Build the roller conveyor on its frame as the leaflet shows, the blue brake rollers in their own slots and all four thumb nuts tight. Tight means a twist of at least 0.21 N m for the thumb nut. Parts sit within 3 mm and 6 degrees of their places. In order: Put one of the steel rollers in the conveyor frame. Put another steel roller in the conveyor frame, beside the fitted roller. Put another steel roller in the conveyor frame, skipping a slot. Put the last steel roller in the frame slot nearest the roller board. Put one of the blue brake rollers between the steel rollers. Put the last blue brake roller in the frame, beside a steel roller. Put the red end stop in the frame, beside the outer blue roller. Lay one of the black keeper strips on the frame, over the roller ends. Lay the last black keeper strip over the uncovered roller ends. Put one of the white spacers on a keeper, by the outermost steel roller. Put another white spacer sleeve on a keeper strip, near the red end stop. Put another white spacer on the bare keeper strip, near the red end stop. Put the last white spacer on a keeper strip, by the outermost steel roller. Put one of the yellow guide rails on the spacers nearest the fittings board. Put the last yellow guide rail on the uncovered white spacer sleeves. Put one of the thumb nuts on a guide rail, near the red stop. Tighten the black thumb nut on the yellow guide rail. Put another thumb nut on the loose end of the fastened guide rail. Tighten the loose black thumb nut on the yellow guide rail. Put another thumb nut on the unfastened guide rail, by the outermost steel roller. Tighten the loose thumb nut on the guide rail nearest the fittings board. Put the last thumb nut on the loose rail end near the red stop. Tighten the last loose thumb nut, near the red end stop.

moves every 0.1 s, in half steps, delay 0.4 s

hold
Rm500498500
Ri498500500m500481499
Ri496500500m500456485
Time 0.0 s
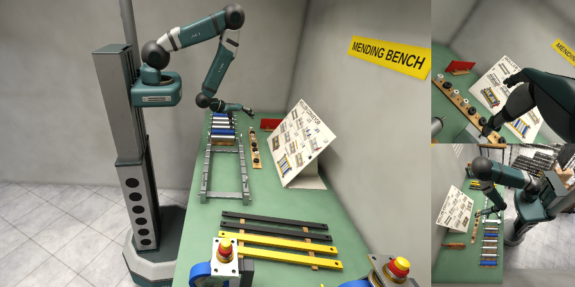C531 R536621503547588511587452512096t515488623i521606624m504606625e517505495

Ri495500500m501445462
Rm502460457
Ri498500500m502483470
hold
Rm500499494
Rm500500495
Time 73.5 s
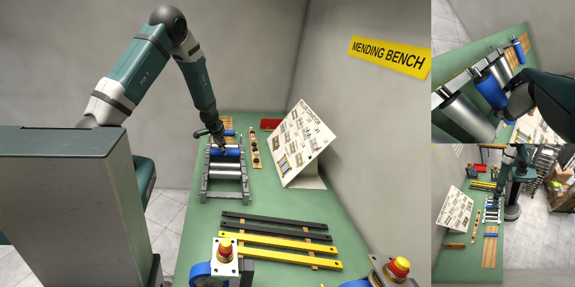C531 R514641461539590480505520598021t514522624i515570625m506545563e469509410

hold
hold
hold
hold
hold
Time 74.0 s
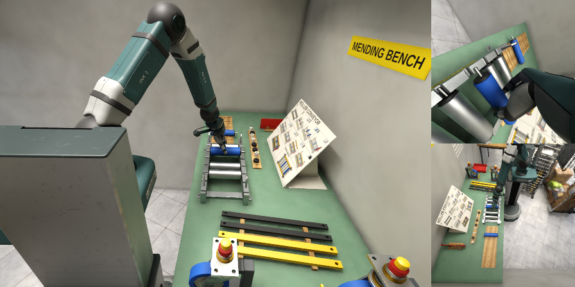C531 R514639461539590479505520598021t514522624i515570625m506545563e469508409

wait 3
R500512500
R500524500501502501500
R500528500
R500522500501502501500
R500514500
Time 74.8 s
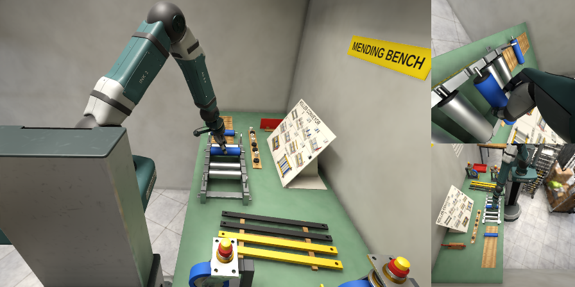C531 R514639461539590479505520598021t514522624i515570625m506545563e469508409

R503506500
R500502500
R494502500
R497506500t503524494
R500512500
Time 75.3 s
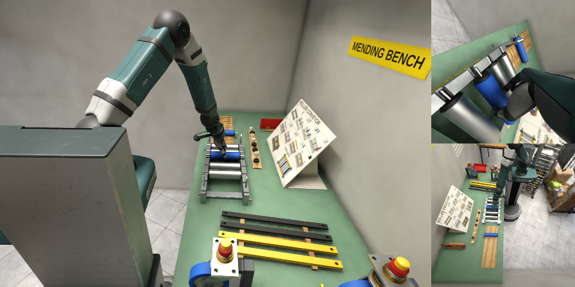C531 R514645461538590479506520598021t514522624i515570625m506545563e471512412

R501518499
R501520499
R500516500
R501512501
R503512503
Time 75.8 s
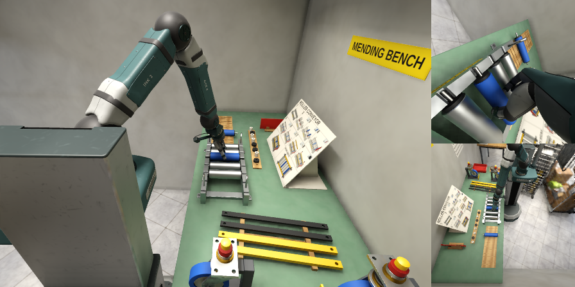C531 R514648461538590479506520598021t514522624i515570625m506545563e472513413

hold
hold
hold
R503490500
R504472499
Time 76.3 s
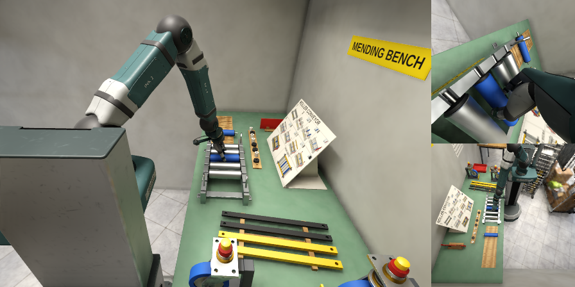C531 R514650461538590480507519598021t514520624i515568625m506545563e473515414

R504456499
R502450496
R500458497
R500472500
R503484500
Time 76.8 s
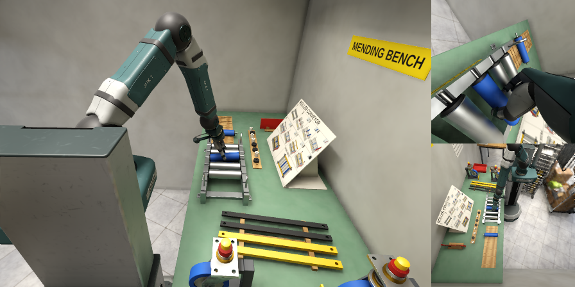C531 R514648462538590480506519598021t514521625i515569625m506545563e472514413

R501494499
hold
hold
hold
hold
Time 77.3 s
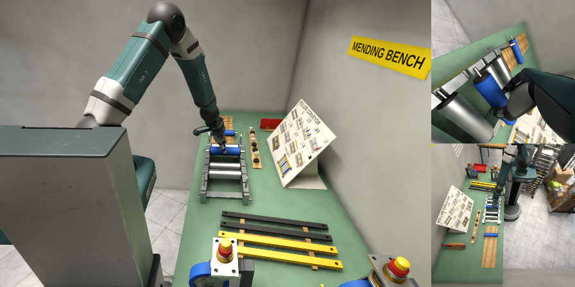C531 R514639461538590479506520598021t514521625i515569625m506545563e469508409

R499498499
hold
hold
hold
hold
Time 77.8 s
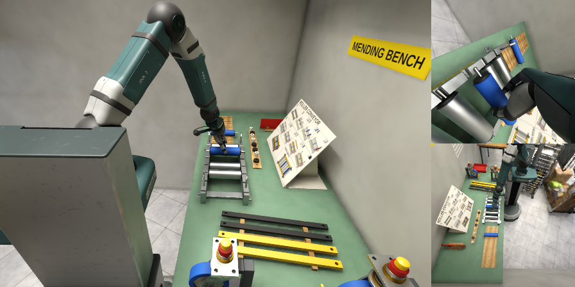C531 R514639461538590479506520598021t514521625i515569625m506545563e469508409

R476488504500496500500
R449476507500490500500
R423466509501486499500
R408462510503482500500
R398464512503480500500
R391466513501478501500
R389472514501478501500
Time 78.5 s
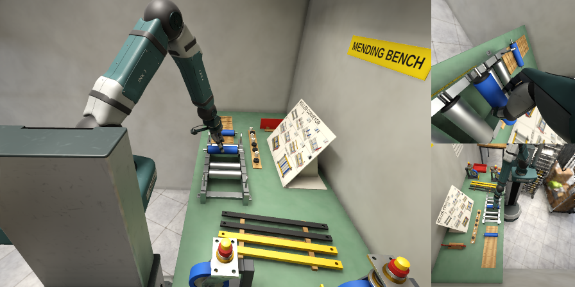C531 R509637462538590481503520598021t514521625i515569625m506545563e466506408

R386474514504478502500
R387478511504476502500
R384478508503476503500
R384480506503474503500
R384480503503474503500
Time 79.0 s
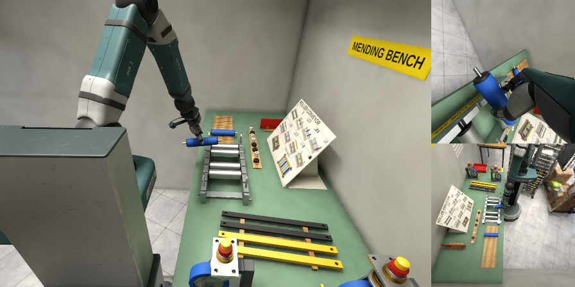C531 R484628465541590490485518597021t514521625i515569625m506545563e451497404

R384482497503474503500
R383482493503474503500
R381484489503474503500
R383484487503472503500
R383484482503472503500
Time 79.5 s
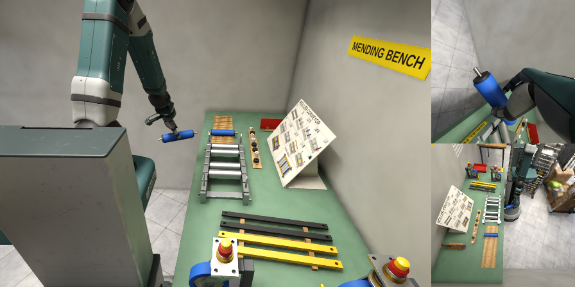C531 R456623467542591502464515592021t514521625i515569625m506545563e439492399

R383484479503472503500
R385486475501472504500
R385488472501472504500
R386490468503472506500
R386490465503472506500
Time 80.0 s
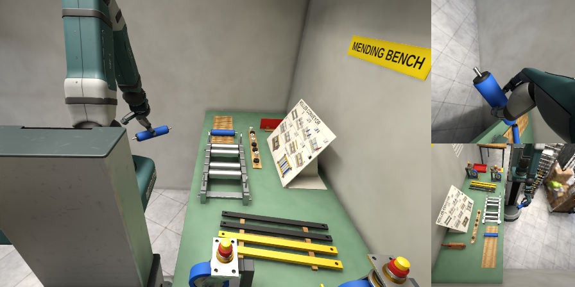C531 R427619464538591514443512581021t514521625i515569625m506545563e430489392

R388492460503470506500
R389494456501470504500
R391496452501470504500
R392496448500472506500
R394496444501472507500
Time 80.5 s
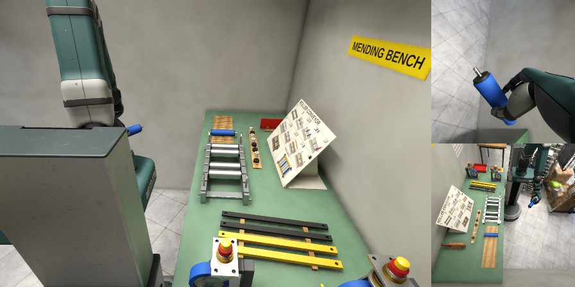C531 R400616457530592524424508565021t514521625i515569625m506545563e423488386

R398496442501472507500
R407496445501474504500
R421498451501478504500
R442498462500484503500
R460498472500490503500
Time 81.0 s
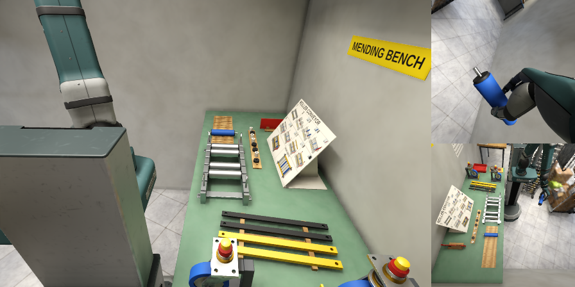C531 R373615445520592532410504544021t514521625i515569625m506545563e416488383

R476498484500494503500
hold
hold
hold
B501500499
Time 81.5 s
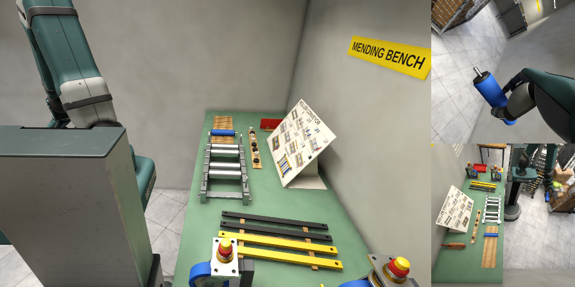C531 R356615435512593536404501527021t514521625i515569625m506545563e411488381

B505500489
B512500472
B520499453
R503500506 B525499442
B527499439
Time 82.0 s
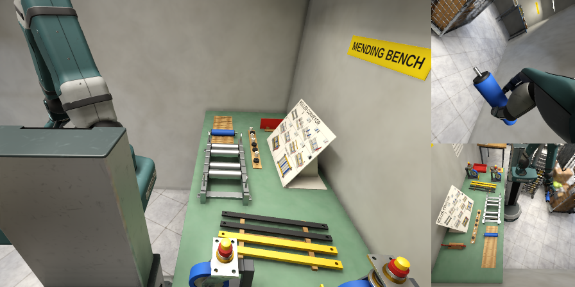C531 R354615434511593536404501526021t514521625i515569625m506545563e411488381

B525499445
B519499456
B511500474
R499496496500500500500 B504500490
B501500493
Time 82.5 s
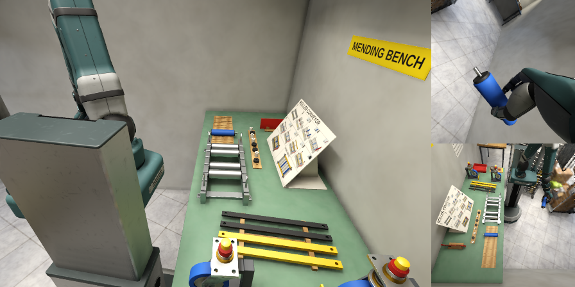C531 R372615458517593534410501544021t514521625i515569625m506545563e417488394

B500500487
B501500477
B502500469
R501498499 B504500462
B504500455
